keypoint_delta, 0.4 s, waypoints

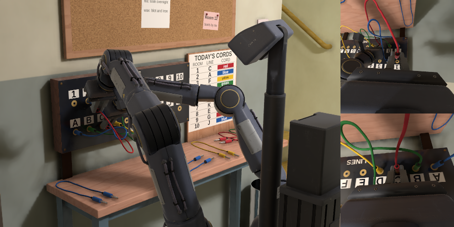R -227 446 1650, -48 72 50, -72 0 -69, 12. L -222 334 1435, -35 71 61, -86 0 -50, 13. Base. Camera 630, 0 24 97, 100 0 0

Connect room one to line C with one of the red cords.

R498500503489499493507499510 L499500501511501506489501493 B500500500
